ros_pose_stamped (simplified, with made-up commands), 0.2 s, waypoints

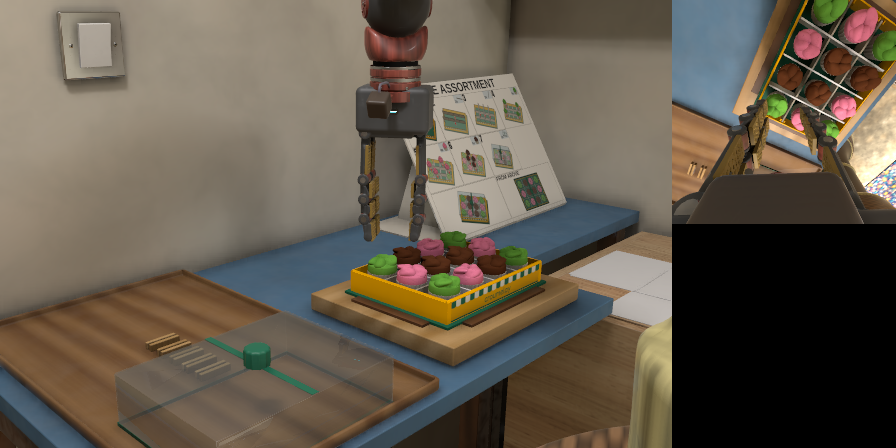R 392 -646 126, 0 0 -100, -99 -10 0, 43. Camera 125 243 393, 35 -89 -28, -93 -36 0
pose: {position: {x: 0.3920, y: -0.6460, z: 0.1264}, orientation: {x: 0.742, y: -0.670, z: 0.001, w: 0.002}}
gripper: {position: 0.0435}

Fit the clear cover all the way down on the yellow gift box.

pose: {position: {x: 0.3998, y: -0.5923, z: 0.1329}, orientation: {x: 0.709, y: -0.705, z: 0.000, w: 0.003}}
